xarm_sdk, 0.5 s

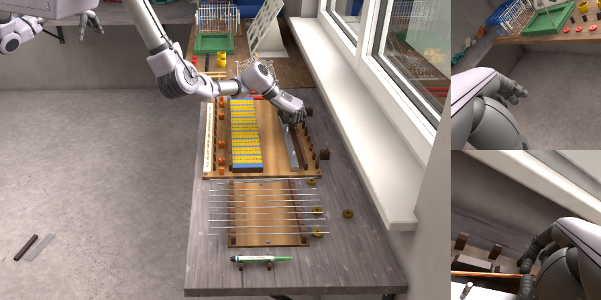R 407 -591 35, 12 -11 -99, 20 -97 13, 0, tips 15 39 108, 21 52 109, 5 44 64, -12 42 57, -28 40 52. L 487 386 190, 0 0 -100, -100 0 0, 96, tips 15 12 123, 26 -105 124, 5 -106 125, -16 -106 122, -40 -102 103. Base. Camera -819 -1019 743, 73 42 -53, 49 -87 -1
right.set_servo_cartesian([406.6, -591.4, 35.1, 172.4, -5.4, 12.5])
right.set_gripper_position(0)
right.move_thumb(15.3, 38.7, 107.8)
right.move_index(21.3, 51.5, 109.4)
right.move_middle(5.0, 44.4, 64.0)
right.move_ring(-11.7, 42.4, 56.8)
right.move_little(-27.6, 39.5, 52.0)
left.set_servo_cartesian([486.9, 386.0, 190.3, 180.0, 0.1, -90.1])
left.set_gripper_position(850)
left.move_thumb(15.0, 12.0, 123.1)
left.move_index(25.9, -105.5, 124.4)
left.move_middle(5.0, -106.2, 125.3)
left.move_ring(-16.1, -106.3, 121.7)
left.move_little(-39.7, -102.0, 103.2)
base.move(0.0, 0.0, 0.0)

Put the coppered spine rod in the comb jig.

right.set_servo_cartesian([407.3, -591.6, 53.5, 172.4, -5.4, 12.5])
right.move_thumb(16.7, 42.0, 106.7)
right.move_index(21.3, 48.5, 107.7)
right.move_middle(5.0, 44.2, 64.8)
right.move_ring(-11.6, 42.4, 56.7)
right.move_little(-27.4, 39.6, 52.0)
left.set_servo_cartesian([486.9, 386.1, 190.3, 180.0, 0.1, -90.1])
left.move_index(25.9, -105.4, 124.4)
